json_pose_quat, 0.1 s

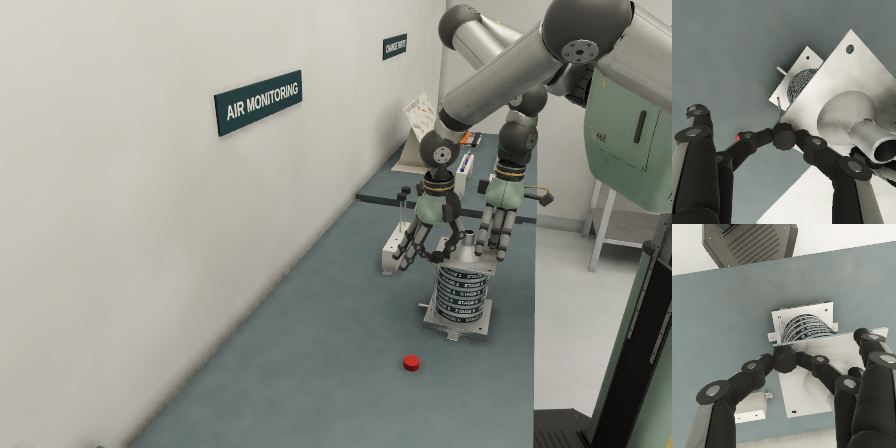R 339 -33 191, 8 3 -100, 45 89 6, 19, tips 0 -18 144, 23 78 145, 0 19 147, -23 78 145. L 482 25 191, -8 -4 -100, -98 -16 9, 19, tips 0 20 145, 23 -84 143, 0 -17 146, -23 -84 143. Base. Camera 721 896 681, -2 -90 -43, -100 3 -1
{"right": {"position": [0.339, -0.033, 0.191], "rotation": [0.033, 0.230, 0.972, 0.024], "gripper": 0.019, "thumb": [0.000, -0.018, 0.144], "index": [0.023, 0.078, 0.145], "middle": [0.000, 0.019, 0.147], "ring": [-0.023, 0.078, 0.145]}, "left": {"position": [0.482, 0.025, 0.191], "rotation": [0.040, 0.761, -0.647, -0.019], "gripper": 0.019, "thumb": [0.000, 0.020, 0.145], "index": [0.023, -0.084, 0.143], "middle": [0.000, -0.017, 0.146], "ring": [-0.023, -0.084, 0.143]}, "base": [0.000, 0.000, 0.000]}

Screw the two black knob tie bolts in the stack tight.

{"right": {"position": [0.340, -0.033, 0.191], "rotation": [0.036, 0.222, 0.974, 0.022], "gripper": 0.004, "thumb": [0.000, -0.010, 0.142], "index": [0.023, 0.079, 0.145], "middle": [0.000, 0.005, 0.142]}, "left": {"position": [0.483, 0.024, 0.192], "rotation": [0.041, 0.770, -0.637, -0.019], "gripper": 0.004, "thumb": [0.000, 0.011, 0.142], "index": [0.023, -0.087, 0.142], "middle": [0.000, -0.005, 0.141], "ring": [-0.023, -0.087, 0.142]}}
